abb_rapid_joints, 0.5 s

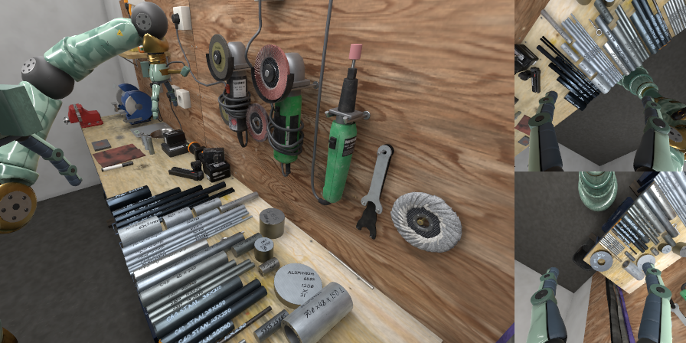R joints 145 3 -105 52 139 -113 -38, 360 8 453, 0 0 -100, 0 100 0, 83, tips 0 -50 96, 0 49 97. L joints 6 133 8 73 -49 110 -98, 278 415 416, 0 0 -100, 0 -100 0, 83, tips 0 50 96, 0 -49 97. Torso joints 433. Camera 578 -135 586, -14 86 -50, 99 15 -1
T_ROB_R: MoveAbsJ [145.0,3.3,-104.9,51.7,138.6,-113.4,-38.1], vmax, fine, tool0;
T_ROB_R: g_MoveTo 83.2;
T_ROB_R: Set_thumb [0.0,-49.5,96.4];
T_ROB_R: Set_index [0.0,49.0,96.9];
T_ROB_L: MoveAbsJ [5.8,133.4,7.6,72.9,-49.3,109.8,-97.7], vmax, fine, tool0;
T_ROB_L: g_MoveTo 83.2;
T_ROB_L: Set_thumb [0.0,49.7,96.4];
T_ROB_L: Set_index [0.0,-49.3,96.7];
Set_torso [433.3];

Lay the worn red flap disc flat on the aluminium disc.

T_ROB_R: MoveAbsJ [146.4,3.5,-103.3,52.1,138.1,-114.1,-36.9], vmax, fine, tool0;
T_ROB_L: MoveAbsJ [8.1,132.8,8.3,73.0,-50.1,111.2,-97.4], vmax, fine, tool0;
Set_torso [381.3];
